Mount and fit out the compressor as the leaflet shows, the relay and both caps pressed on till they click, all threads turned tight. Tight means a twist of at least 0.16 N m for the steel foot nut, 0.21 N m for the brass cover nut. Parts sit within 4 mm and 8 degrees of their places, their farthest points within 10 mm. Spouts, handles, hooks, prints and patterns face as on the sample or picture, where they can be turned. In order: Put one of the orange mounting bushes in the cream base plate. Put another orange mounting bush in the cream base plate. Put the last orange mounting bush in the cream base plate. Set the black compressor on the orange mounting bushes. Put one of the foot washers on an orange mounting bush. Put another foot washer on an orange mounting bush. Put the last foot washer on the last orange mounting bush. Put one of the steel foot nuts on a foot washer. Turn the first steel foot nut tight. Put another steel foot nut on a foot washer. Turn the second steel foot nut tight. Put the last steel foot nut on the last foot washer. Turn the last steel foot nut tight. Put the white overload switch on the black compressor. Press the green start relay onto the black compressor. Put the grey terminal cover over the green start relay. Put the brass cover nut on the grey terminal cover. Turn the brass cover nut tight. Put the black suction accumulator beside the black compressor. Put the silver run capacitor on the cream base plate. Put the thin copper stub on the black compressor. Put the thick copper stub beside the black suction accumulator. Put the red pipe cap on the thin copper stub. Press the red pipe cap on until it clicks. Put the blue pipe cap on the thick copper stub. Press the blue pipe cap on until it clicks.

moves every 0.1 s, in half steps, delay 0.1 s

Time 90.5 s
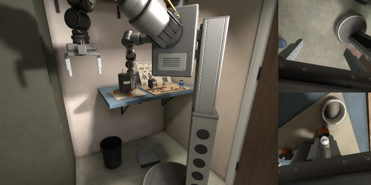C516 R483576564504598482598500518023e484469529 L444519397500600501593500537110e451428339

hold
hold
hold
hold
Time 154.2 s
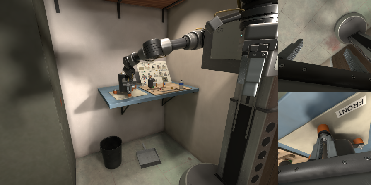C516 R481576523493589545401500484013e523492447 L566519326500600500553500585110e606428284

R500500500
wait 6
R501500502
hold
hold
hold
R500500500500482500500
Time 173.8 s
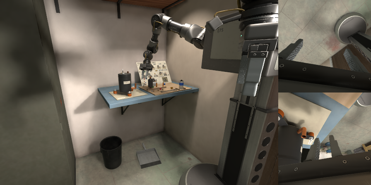C516 R515551540477589460587500450025e546434539 L566519326500600500553500585110e606428284

R541520526500608500500
R541520526500606500500
R541522528502604499500
R538526525502594499500e487514497
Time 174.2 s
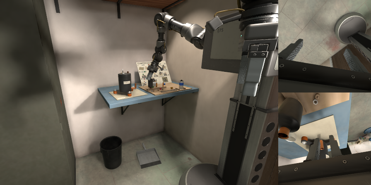C516 R524555545456589487528499404025e552432543 L566519326500600500553500585110e606428284

R532536522500582500500e478526496
R524552517500564500500e469548500
R521568514500548500500
R512572510500530500500
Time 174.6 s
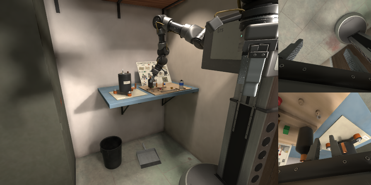C516 R530563550457589513470500405025e548438542 L566519326500600500553500585110e606428284

R505570506500516500500
R503550501
R502530499
R501512497
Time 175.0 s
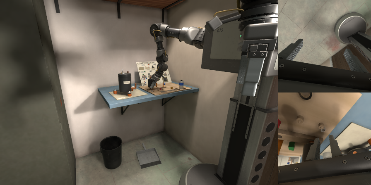C516 R532576551459589519457500410025e544451545 L566519326500600500553500585110e606428284

R500504500
R500500500
hold
hold
hold
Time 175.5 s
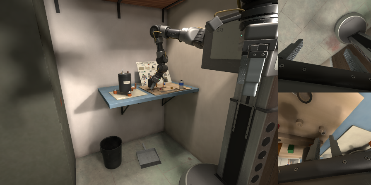C516 R532578551459589519457500410025e543453546 L566519326500600500553500585110e606428284

Re505498504
Re522496520
Re543496539
Re553498547
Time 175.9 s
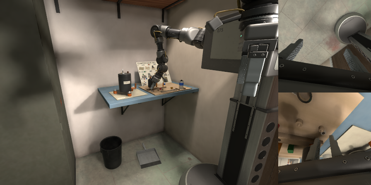C516 R532578551459589519457500410025e545453547 L566519326500600500553500585110e606428284

Re555504546
Re557506545
Re556508543
R500500500500504500500e568518548
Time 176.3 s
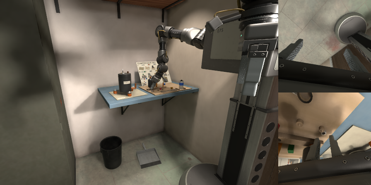C516 R532578551459589519457500410025e556453556 L566519326500600500553500585110e606428284

R501502502502514499500e580536555
R504506503500526500500e588562558
R502508504500538500500
R502512504500540500500
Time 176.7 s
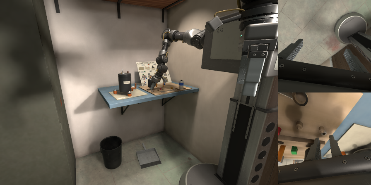C516 R532578551461589523449500414025e572460567 L566519326500600501553500585110e606428284

R502510504502530499500
R501510502502516499500
R501514502
R503514501500500500494
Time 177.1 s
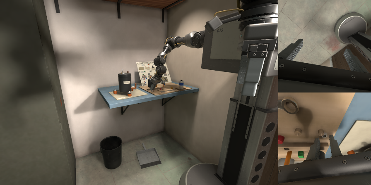C516 R532581552467589530432500427025e580475572 L566519326500600500553500585110e606428284

hold
R501502502
hold
hold
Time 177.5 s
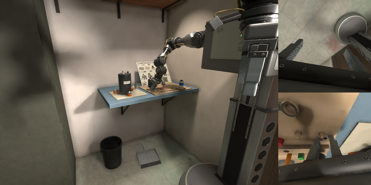C516 R533582552467589530432500426025e580476572 L566519326500600500553500585110e606428284

hold
R500500500500500500494
hold
R500500500500500500496
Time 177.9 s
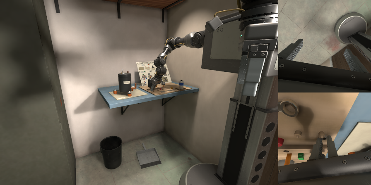C516 R533582552467589530432500426013e580476572 L566519326500600500553500585110e606428284

hold
R500500500500500500496
R502500499500500500504
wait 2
R500488500
R500472500
R499448503
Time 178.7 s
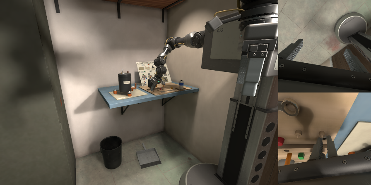C516 R533581552467589530432500426013e580476572 L566519326500600500553500585110e606428284

R501454502
hold
R500496500
hold
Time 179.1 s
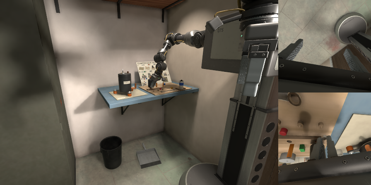C516 R533574552467589530432500426013e578466571 L566519326500600501553500585110e606428284

hold
hold
R500488496501494502500
R497474490501484502500e490450489
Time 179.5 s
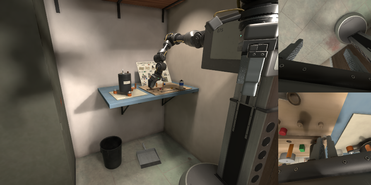C516 R532574552466589530432500426013e578467571 L566519326500600500553500585110e606428284

R494450480500470500500e483406475
R493428474499458498500e482374460
R489404470500444500500e495348446
R487386471500434500500e506338429
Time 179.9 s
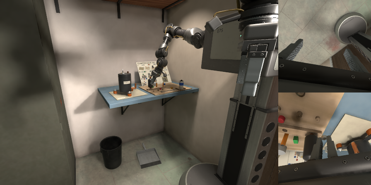C516 R531563548461589522451500413013e576450566 L566519326500600500553500585110e606428284

R488378477498430501500e511340411
R487376484498430501500e512354401
R487384493498434501500e514384405
R488394499500438500500e513410417
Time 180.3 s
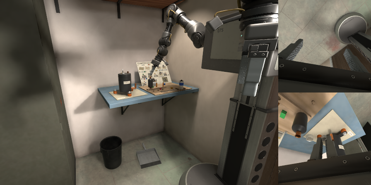C516 R529539544455589501497500400013e577419550 L566519326500600500553500585110e606428284

R490414503500450500500e510440436
R493434504500460500500e507460453
R497456504498474501500e501478468
R499472503498484501500e498486479
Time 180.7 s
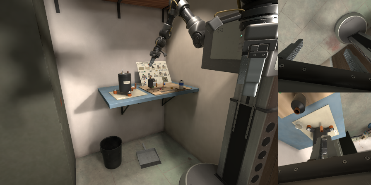C516 R527523544456589488528500404013e579404535 L566519326500600500553500585110e606428284

R498486501500492500500
hold
hold
hold
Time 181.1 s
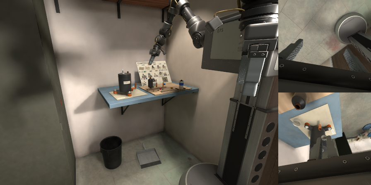C516 R527520545457589484535500406013e578403532 L566519326500600500553500585110e606428284

hold
B506500498
B515500493
R497502499 B527500488
B537499483
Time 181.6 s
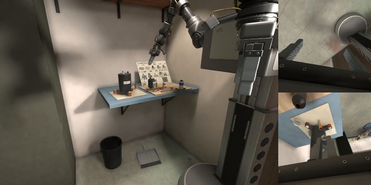C516 R526519545457589485534500406013e577403532 L562519326499600500554500584110e603428283

B546499479
B554499476
B561499475
R500500500 L498500501 B566498471
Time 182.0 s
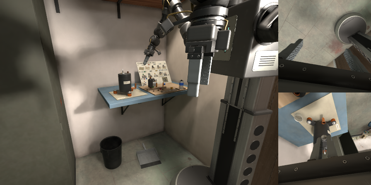C516 R513520548456589487528500404013e565403532 L535519327500600500559500581110e577428282

B569498469
R496502502 B569498470
B568498471
B566498471
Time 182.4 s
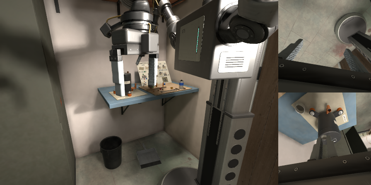C516 R498520552456589491520500402013e547403532 L503519330500600501565500576110e537428282

B561498474
B554499477
B545499481
B537499484
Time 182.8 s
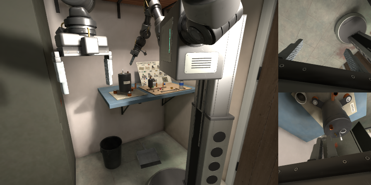C516 R482520558455589495512500401013e531403534 L467519337500600500572499570110e500428286

R506496499 L508498498 B527499488
L506498499 B515500494
hold
R508498498501500502500
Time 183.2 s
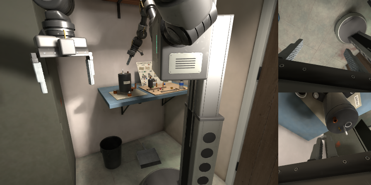C516 R476520561455589496509500400013e523403535 L455519340500600500574499568110e484428288

hold
hold
hold
hold
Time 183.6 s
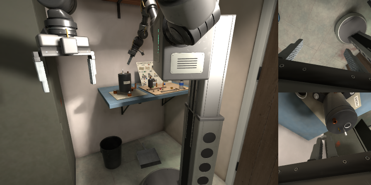C516 R477520561454589496509500400013e523403535 L457519339500600500574500568110e484428288

hold
R502498499
hold
hold
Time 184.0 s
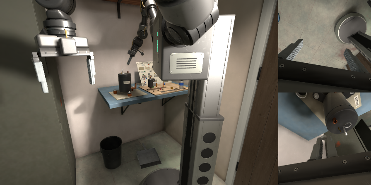C516 R477520561454589496509500400013e523403535 L456519339500600500574500568110e484428288

R498492501500498500500
R500484500500496500500e490492485
R502488499500486500500e476496488
R504502498500472500500e461512502
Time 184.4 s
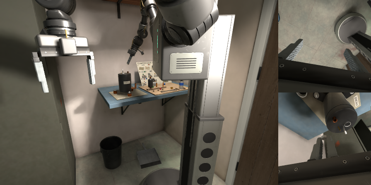C516 R477518561454589495511500401013e523402534 L456519340500600500574500568110e484428288

R503532501500450500500e432542526
R505562504500430500500e408574545
R507588505499412498500e415598562
R510598506497400499500
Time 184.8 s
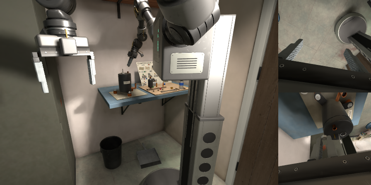C516 R478526561460589478548500412013e510409538 L456519339500600501574500568110e484428288

R513600503498396501500
R514598502501396502500
R513596503503396501500
R511596503503398501500
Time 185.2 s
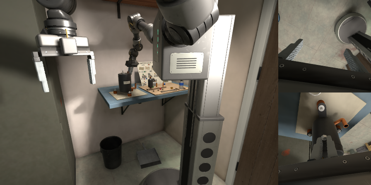C516 R481546562485589457594500467013e497431549 L456519340500600500574500568110e484428288

R509590504500406500500
R509578504500418500500
R509564504500436500500
R508550503501452502500
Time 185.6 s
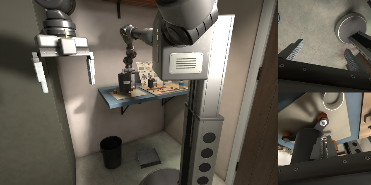C516 R482564563514589456596500530013e481452548 L456519340500600500574500568110e484428288

R504536500501472502500
R502524499501486502500
R500512500
R501504502
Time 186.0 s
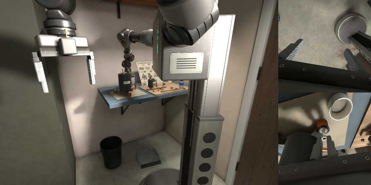C516 R483571563521589459589500547013e475461545 L456519339500600500574500568110e484428288

hold
hold
hold
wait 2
R497500499
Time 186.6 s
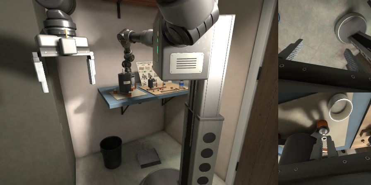C516 R483571563521589459589500546013e475462545 L456519339500600500574500568110e484428288

hold
hold
hold
R500504500502500499500
R503508501
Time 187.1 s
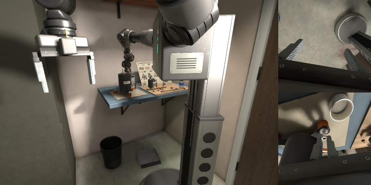C516 R483571563521589459589500546013e475462545 L456519339500600500574500568110e484428288

R503512501
R503514501
R500514500
R500512500
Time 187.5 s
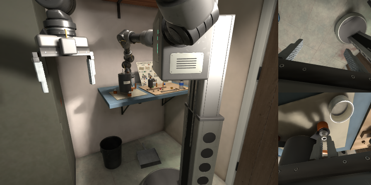C516 R483573563521589460589500546013e474463545 L456519339500600500574500568110e484428288

hold
hold
R499502498500516500490
R499502498500538500500
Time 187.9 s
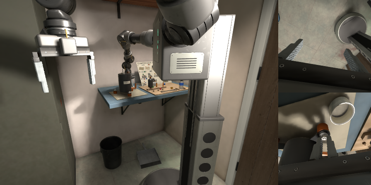C516 R483574563521589460589500546013e475465545 L456519339500600500574500568110e484428288

R497502499500568500500
R497502499500590500500
R496502500500606500500
R496502500500608500500
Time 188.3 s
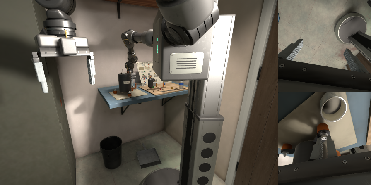C516 R483574563507589455599500515012e485461553 L456519339500600501574500568110e484428288

R496502500500610500500
R496502502500608500500
R496500502500608500500
R496500502500608500500
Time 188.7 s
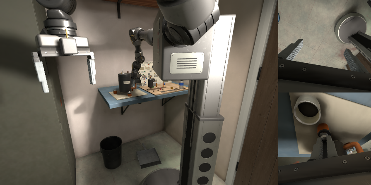C516 R482574563471589466576500435012e499454561 L456519339500600501574500568110e484428288

R497500504498602501500
R497500504498588501510
R499500503500566500509e515492503
R498500501500540500500
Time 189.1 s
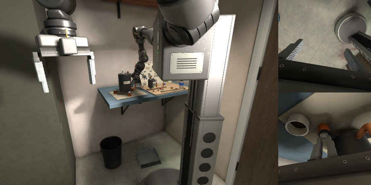C516 R482574564455589494515500401012e505451563 L456519339500600500574500568110e484428288

R500500500498520501500
R500500500498504501500
R501500497500484500500
R499500498500462500500
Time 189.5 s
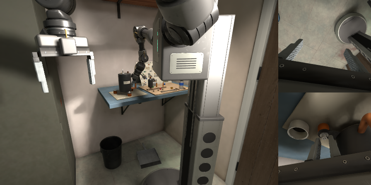C516 R482575564455589502496500400021e507450563 L456519340500600500574500568110e484428288

R499500498500432500500
R501502497499408498500
R503502496500396500500
R503500496500392500500
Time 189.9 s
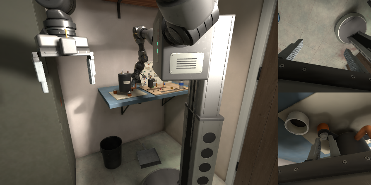C516 R482575563458589483538500407021e505451563 L456519339500600500574500568110e484428288

R503500496500392500500
R504500498499392498500
R504500498497392499500
R504500498498392501500
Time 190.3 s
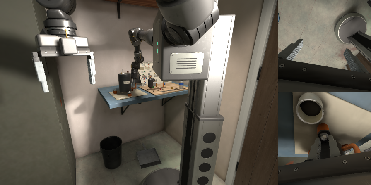C516 R483575563482589459591500459021e495456559 L456519340500600500574500568110e484428288

R504500498500400500500
R502500499500412500500
R502500499500436500500
R502500499500458500479
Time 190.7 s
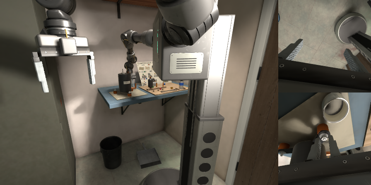C516 R483575563510589456598500521021e480463550 L456519340500600500574500568110e484428288

R503500501500480500500
hold
hold
R500500500500502500500
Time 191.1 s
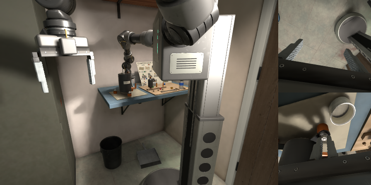C516 R483575563521589460589500546013e475465546 L456519340500600500574500568110e484428288

R500500500500516500500
R499500498500536500500
R497500499500568500500
R497500499500590500500
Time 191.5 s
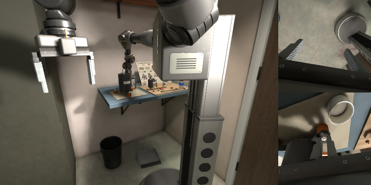C516 R483575563517589458593499536012e478464548 L456519339500600501574500568110e484428288

R496500500501604502500
R496500500503608501500
R496500502502610499500
R496500502500608500500
